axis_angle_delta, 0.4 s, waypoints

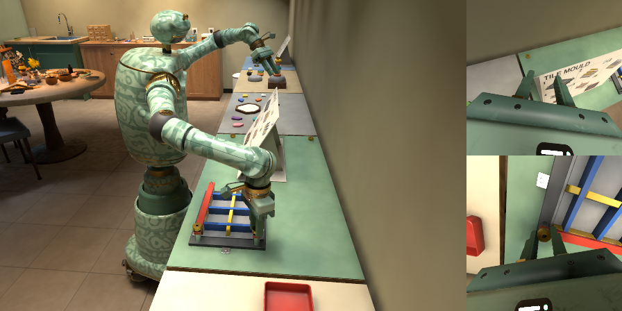R 352 -711 64, 0 -1 -100, -28 96 -1, 25. L 555 49 333, 47 -43 -77, -67 -74 0, 40. Base. Camera 220 -1408 652, 9 89 -45, 99 -11 -2

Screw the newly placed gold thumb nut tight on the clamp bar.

right position: 0.1 0.0 0.1; rotation: 0.00 -0.01 -1.00 42.4; gripper: 1.9
left position: 0.1 0.1 -0.1
base: 0.0 0.0 0.1
